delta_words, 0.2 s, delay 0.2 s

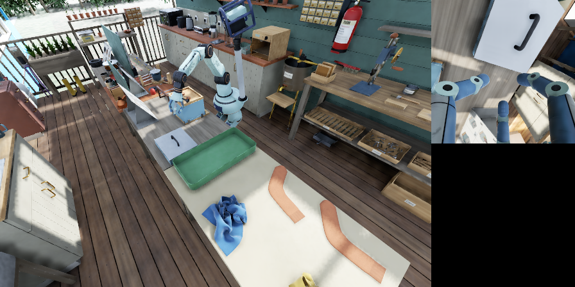R -338 758 1120, -28 92 -28, -78 -39 -49, 49, tips 0 -32 147, 28 16 147, -28 17 147. Base. Camera 984, -3 70 71, 100 5 0

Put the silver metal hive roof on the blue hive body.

R left 3 down 36 near 87 tipnear 1 ccw 1 tipleft 1 close 1t500499500i500500500m500500500 B500500500
